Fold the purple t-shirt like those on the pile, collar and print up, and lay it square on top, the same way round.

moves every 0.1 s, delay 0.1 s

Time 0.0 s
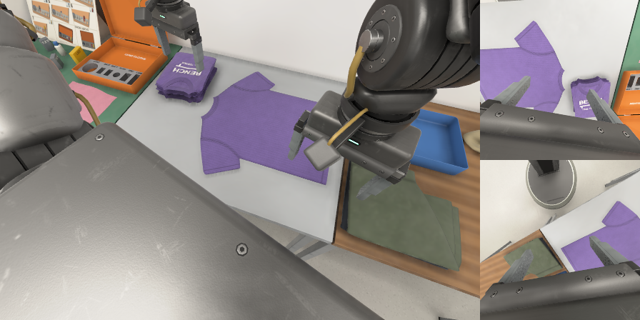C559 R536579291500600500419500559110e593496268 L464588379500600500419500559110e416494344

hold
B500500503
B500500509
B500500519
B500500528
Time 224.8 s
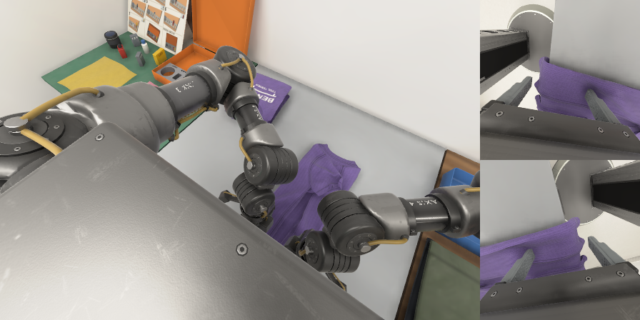C559 R534661269483598507436494423104e604578277 L514661286510598484564506576104e495581355

R499492499 L499491500e508483501
R500486499 L500486500e512476501
R500483499e498479507 L500483499e512476501
R500487499e497483506 L500488499
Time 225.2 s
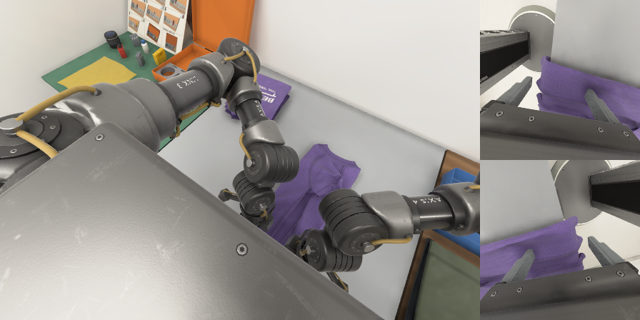C559 R534657269482598506436493423104e604573279 L514657286509598484564506576103e499573355

Re498491503
hold
hold
hold
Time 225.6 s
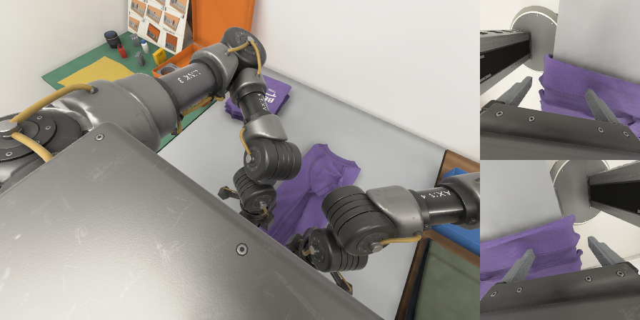C559 R534655269482598506436493423104e603571280 L514655286509598484564507576103e500572355

R506494506499500500460 L505493507500500501460
R513488514499500499460 L512488516501500502460
R523488525499500499460 L521488527501500502460
R531492532498500499460 L527492534501500502460
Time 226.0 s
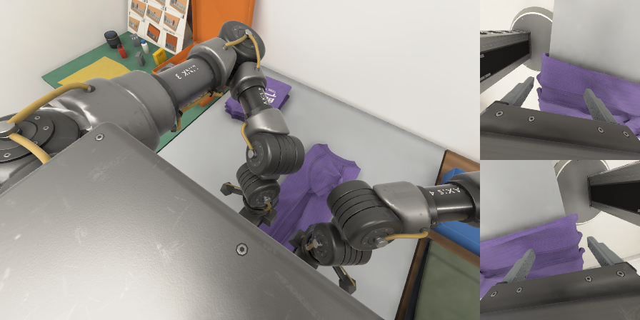C559 R538652272483598505436493423087e608566278 L517652290508598484564507576082e497566358

R536495536498500499464 L531495539500500501469
R536496538 L532496541500500501500
R535498537499500499500 L531498540
R535498537e514487489 L531498541501500501500e498486503
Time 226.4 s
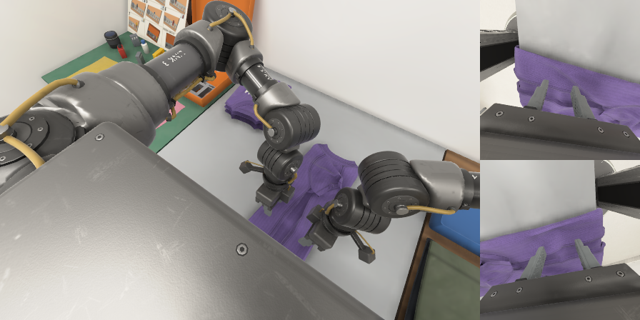C559 R551650287484599502436492423045e619561271 L529650305505599484564508576044e491561362

R535499536 L531499540501500501500
R535499536499500499500 L531499539501500501500
R535500537 L531500539
R535500537 L531500540501500501500
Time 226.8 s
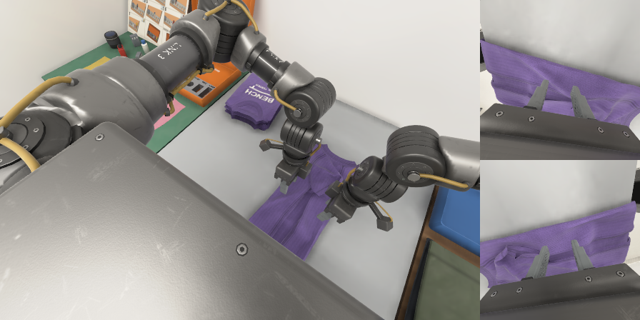C559 R565650302485599501436491424044e621558269 L541650321504599485564509576044e492557362

R535500537500500499500 L531500541
R535501537499500499500e492493507 L532501540
R535501537e488492512 L532501540501500500500
R535502537 L531502540501500501500
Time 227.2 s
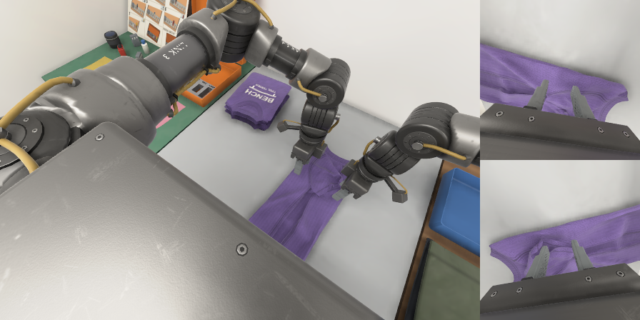C559 R579650317485599499436490424044e619555271 L554650338503599485564510576044e499556359

R535503537499500499500 L531503540
R535504536 L531504539501500501500
R532505533499500498500 L528506536502500502500
R528507529499500498500 L524508533
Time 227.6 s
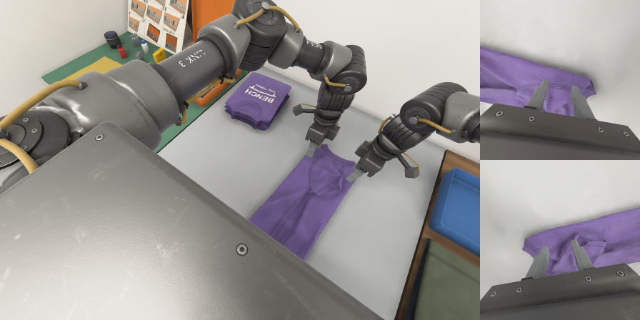C559 R593651331486599498436489424044e609556278 L566651354501599486564511576044e513558348

R520509521 L518509524502499501500e536517463
R512510513499500499500 L511510515e526519469
R505508506 L505507507501500501500e515513480
R501503502500500499500 L502504502
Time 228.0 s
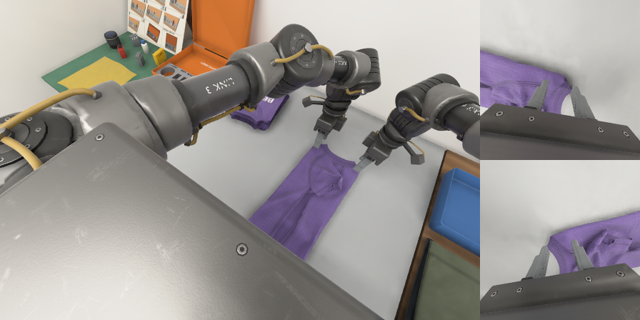C559 R601655339487599496436488424044e597562285 L573655362499599487563510577044e524565336

hold
R501500500
hold
hold
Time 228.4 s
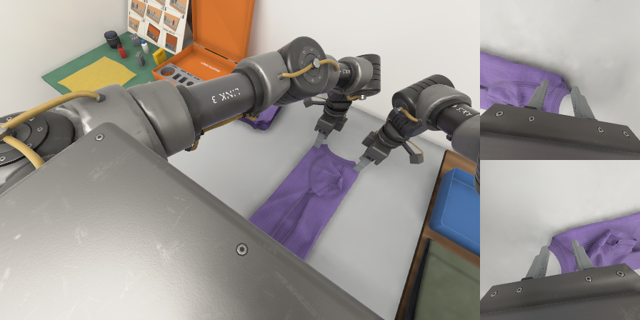C559 R601655339488599496436489424044e597562285 L573655363499599487563511577044e525565335

hold
R500507500 L500507499
R501513500 L501513499
R501516499 L501517499
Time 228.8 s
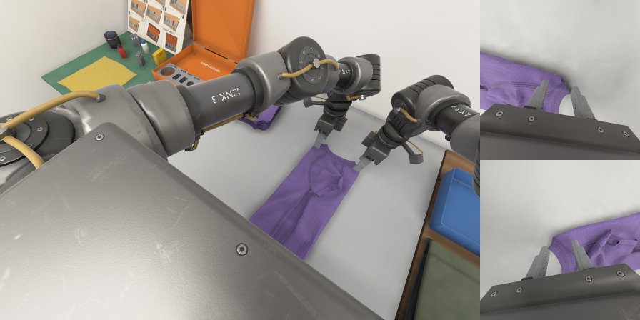C559 R601657339488599496436489424044e596564285 L573657363499599487563511577044e526567334

R501513500 L500514500
R500510500 L500510500
R499507500 L500507500
R500505500 L500505500
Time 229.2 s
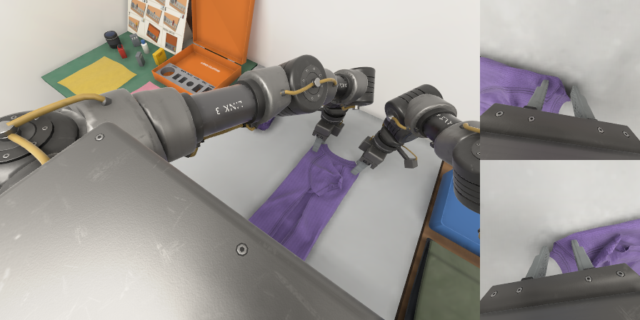C559 R601662339488599496436489424044e593568285 L573662362499599487563511577044e526571331

hold
R500503500 L500503500
hold
hold
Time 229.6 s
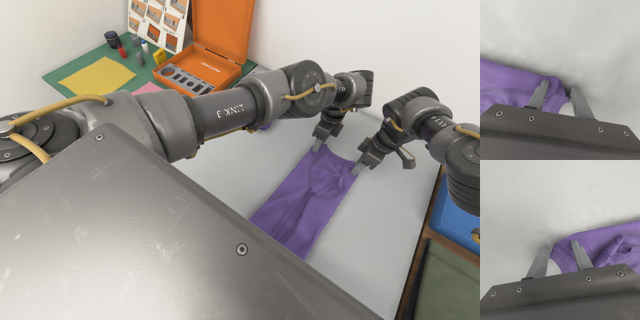C559 R602663340488599496436490424044e593569286 L573662363499599488563510577044e527572332

R498503497500500500490 L498503497500500500487
R497502495500500500490 L496503495
R496502495499500501490 L496502495
R497501497499500501496
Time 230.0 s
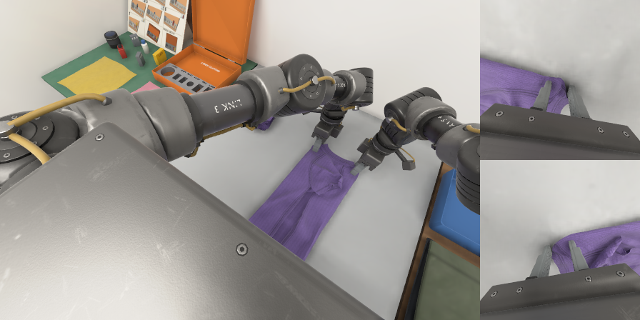C559 R601663338488599497436490424034e596567284 L572663362499599488563509577031e525570333

L498501497499500500497
L498501498499500500490
hold
L500502501500500500509
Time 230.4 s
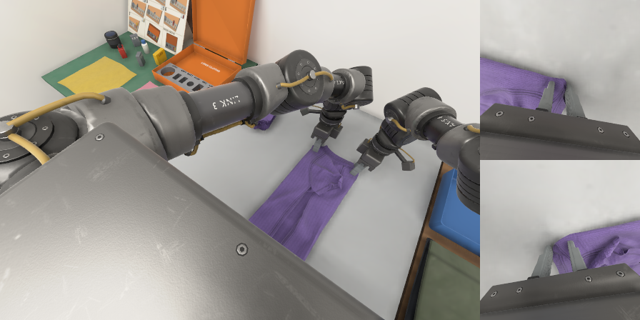C559 R600663338488599496436489424031e596568285 L572663361499599488563510577021e525570334

hold
hold
hold
hold
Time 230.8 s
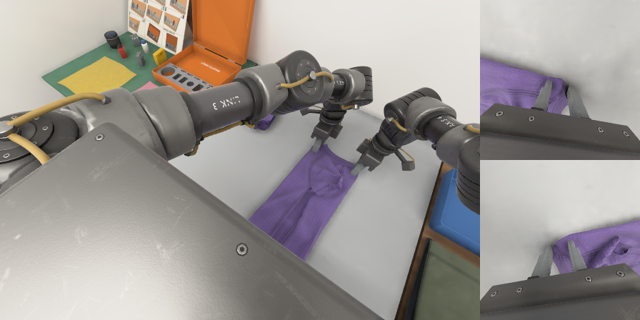C559 R600663338488599496436489424031e596568285 L572663361499599488563510577030e525570334

R500501500500500500488 L499502500500500501488
R498501498 L497502498
R497501496 L496501496
R498501496 L497500496500500499497
R499501498 L499501498
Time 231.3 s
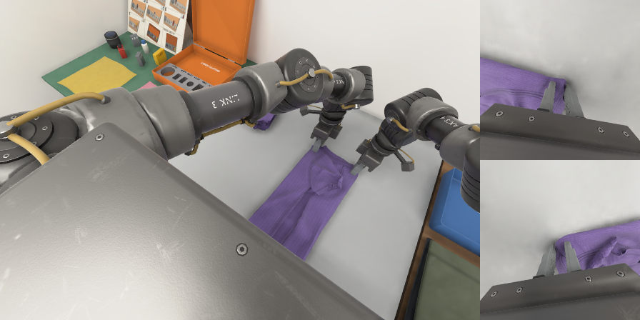C559 R600663337488599496436489424019e598567284 L571663360499599488563510577017e523569337

hold
hold
hold
R500501500
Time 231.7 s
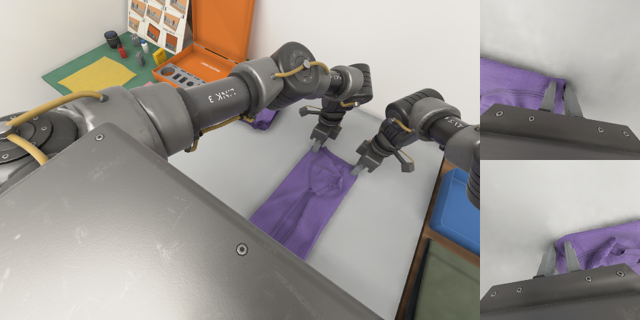C559 R599663337488599496436489424019e598567283 L571662360499599488563510577017e523568337

hold
hold
hold
R499501498500500500491 L498501498500500501492
R497501497500500500491 L497501497500500500492
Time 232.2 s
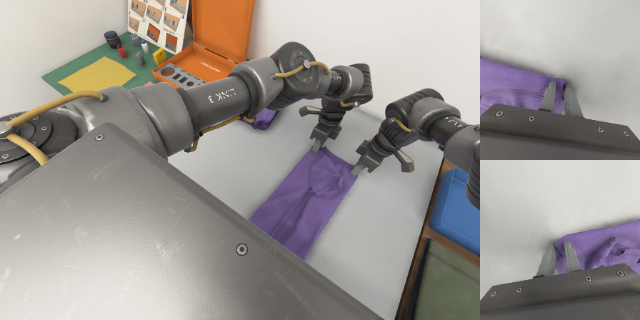C559 R599663337488599496436489424019e599566283 L571662360499599488563510577017e523568337

R497500497500500500492 L497501497500500500492
R499501499500500500495 L499501498500500500495
hold
hold
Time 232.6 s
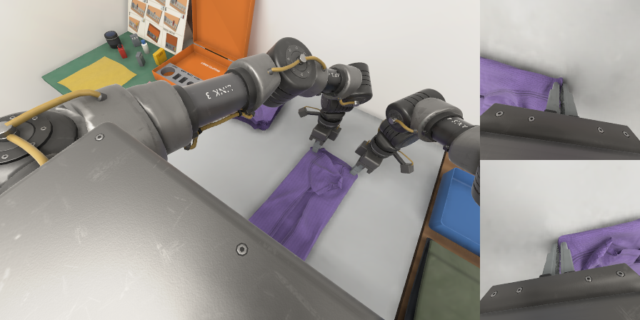C559 R599662336488599496436489424005e600566283 L571662359499599488563510577004e522567339

L500502501
hold
R501502499500500500490 L500502501500500500490
hold
R501502500
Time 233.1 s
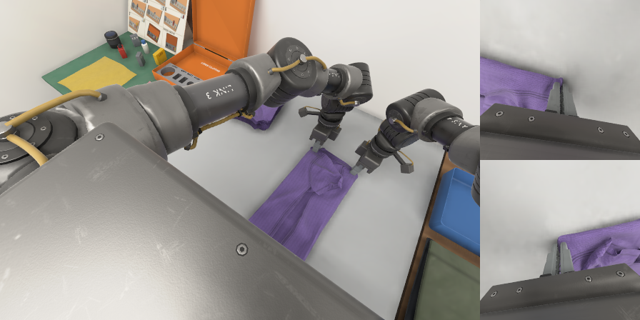C559 R599662336488599496437489423005e601566283 L571662359499599488563510577003e522568339

hold
R500497500500500499500 L499497500
R499488499501500499500 L498489500500500499500
R498478498503500499500 L497478499501500497500
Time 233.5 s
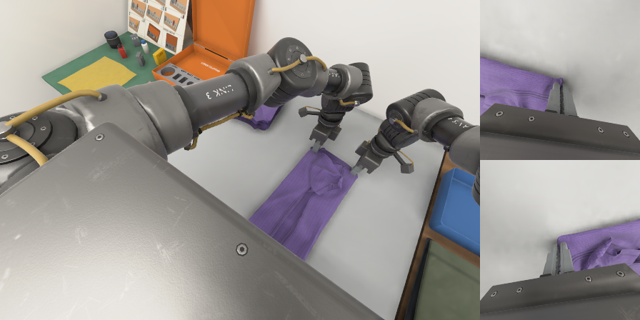C559 R598661336488599497436490423004e602564282 L570661359499599488563510577003e520566341

R496468496504500498500 L496468496502500496500
R494463493506500497500 L494462493504500495500
R491462489507500497500e531469479 L491462490504500494500
R489464487508500497500 L489464487505500492500
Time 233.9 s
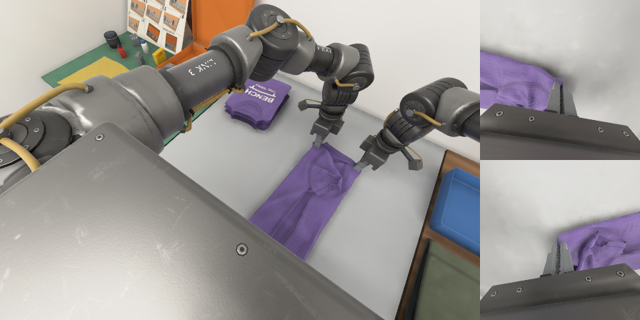C559 R596649334492600503436497423004e614553275 L568649357505600492563503577003e507555353

R487467485508500496500 L488467484506500492500
R485470482509500496500 L486470482506501492500
R484473480509499495500 L483473480506501492500
R483476479508499495500 L482476479506500493500
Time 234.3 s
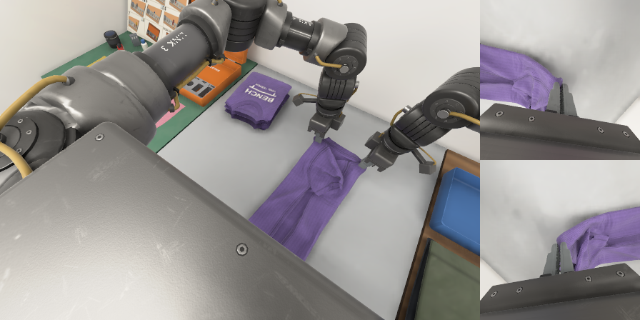C559 R591635327497599516436510424004e624544267 L563635351516599501563489577003e494547361

R483480480507500495500 L483481479506500494500
R485485482506500496500 L485485482505501495500
R488490486505500497500 L488490486504501496500
R492495491503500498500 L492494491
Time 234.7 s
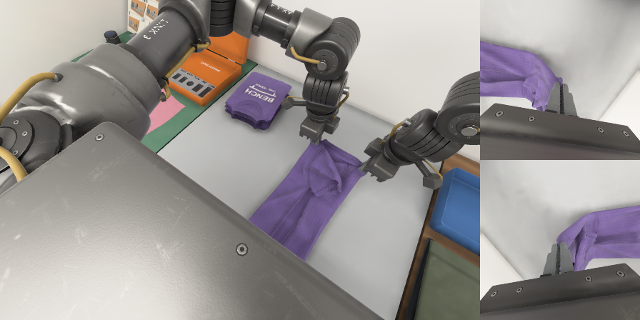C559 R585628320503597525438522425004e626540265 L557628343525597508562478575003e488544364

L497498496501500499500
R499500499 L499500499
R500500500
L500500500
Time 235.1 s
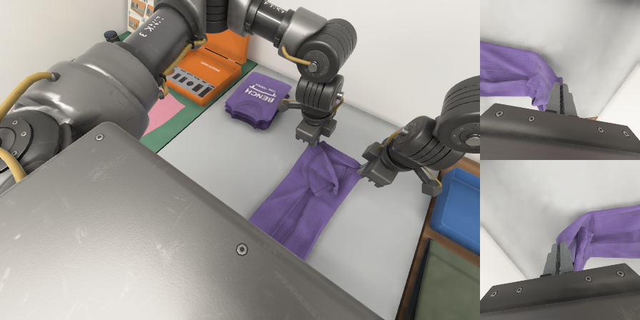C559 R583627318505596527438524426004e625539265 L555627341526596510562475575003e487544364

hold
B496500500
B485500500
B470500500
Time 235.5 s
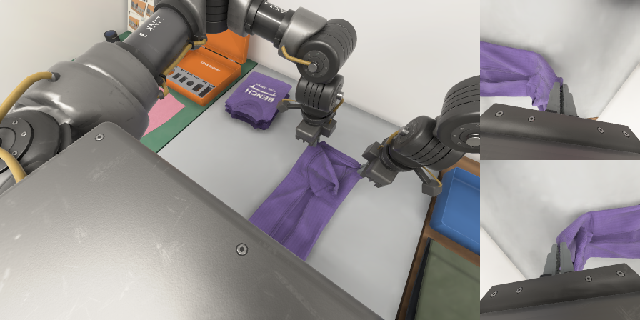C559 R583627318504596527438523425004e624539263 L555627341526596509562476575003e486543363

B457500500
B447500499
B442500499
B440500500
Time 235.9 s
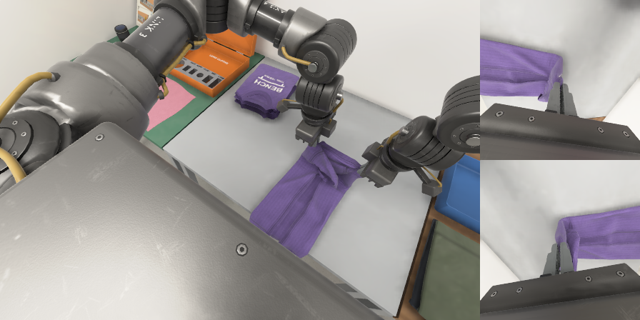C559 R584627318505596527438524426004e626539265 L556627342526596510562475575003e488544365

B441500500
B449500500
B459500499
B472500500
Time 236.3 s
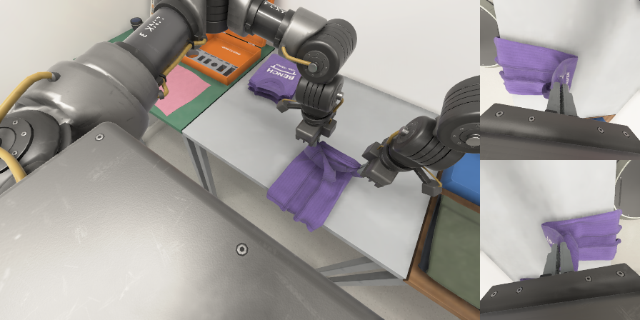C559 R584627318505596527438524426004e626540265 L556627342526596510562475575003e488544365

B486500500
hold
hold
hold
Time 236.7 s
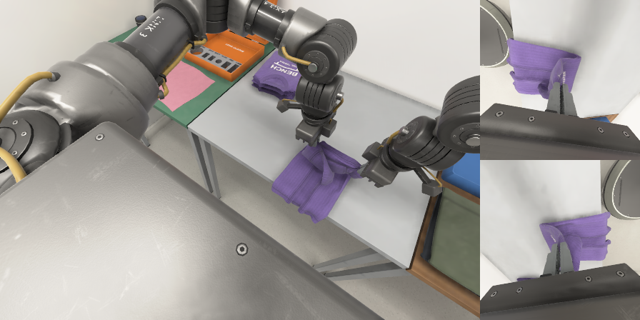C559 R583627318504596527438524425004e625539264 L555627341526596510562476575003e487544364

hold
hold
hold
R496504496501500499500 L496504496501500499500
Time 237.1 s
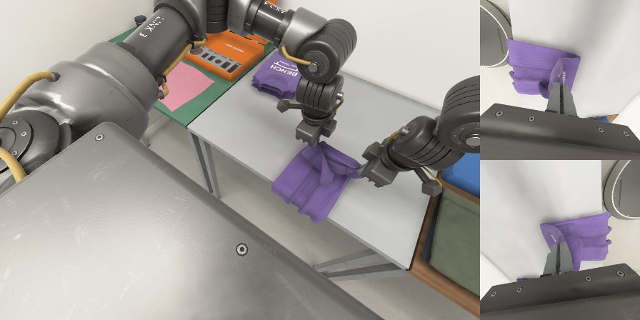C559 R584627318505596527438524426004e626539265 L556627342526596510562475575003e488544364

R491508492503499498500 L491508492503499498500
R485512486505499496500 L485512486505499496500
R482515482505500495500 L482515483505500495500
R481518481506500495500e484507516 L480519481506500495500
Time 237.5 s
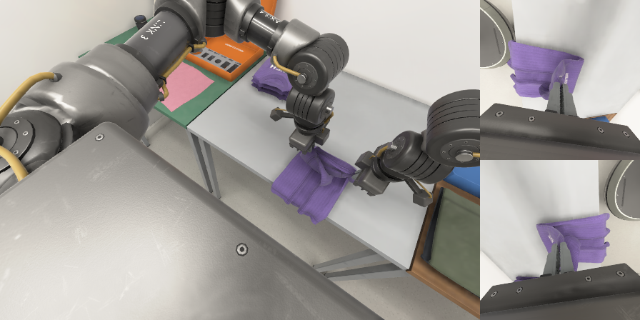C559 R578631313509594532439531427004e623543267 L550631337531594515560469573003e486547365

R482520484506500495500e478502520 L482520483506500495500
R483522486505500495500e474507522 L483522484506500496500e513509495
R485523486505500495500e474514522 L485523486505500496500e515507494
R485525486505500496500e472517522 L485525487505500496500e514515493
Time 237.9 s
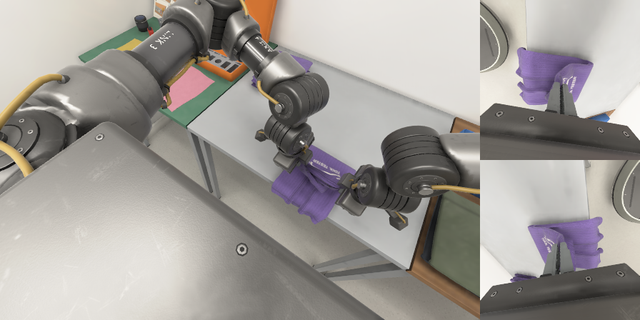C559 R572640307515591539442540429004e614546275 L544640330536590522558459571003e491552363

R486526488505500496500e466513523 L486526488505500496500e512525493
R488525491505500496500e466514521 L488525491505500496500e511526494
R490523493504500496500e472519517 L490523493504500497500
R493519494503500497500e480520511 L492519494503500498500
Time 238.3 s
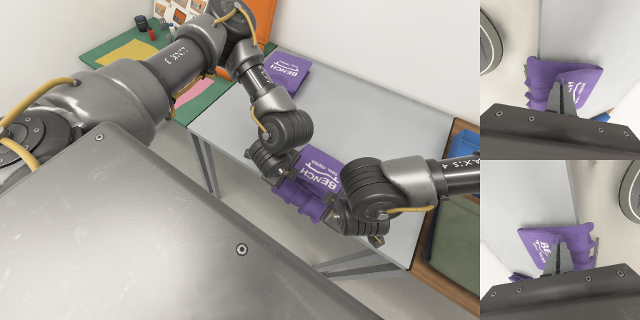C559 R567650303519587545444548432004e602553283 L539650326541587528556452568003e495562360

R496514496e486513507 L495514495502500498500
R498508497501500499500e493509504 L498508498
Re497503502
hold
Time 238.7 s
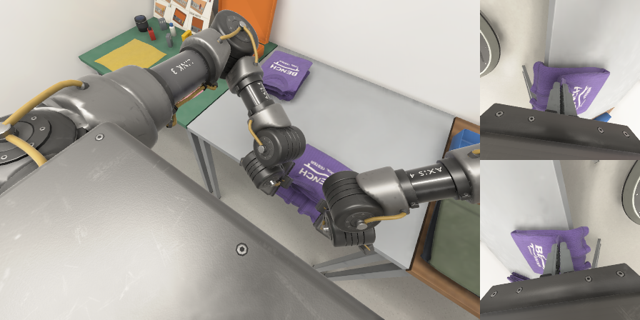C559 R566654302521586547445550433004e598557285 L537654325543586529555450567003e495566359

hold
hold
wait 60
L500501499
R499503499501500500500 L499503498501500500500
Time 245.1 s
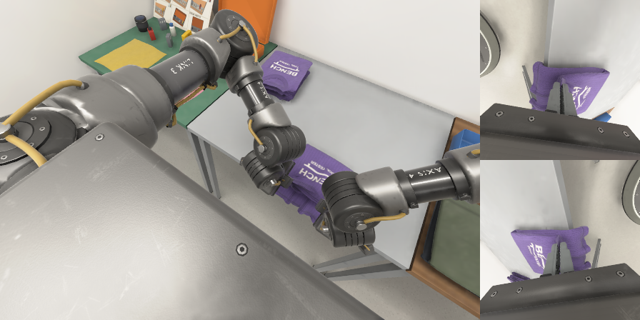C559 R566654302521586547445550433004e598557285 L537654325542586529555450567003e495566359

R497506498 L497506498
R497507497501500499500 L497507497502500499500
R497507497502500498500 L497507497
R497507497 L497507497502500498500
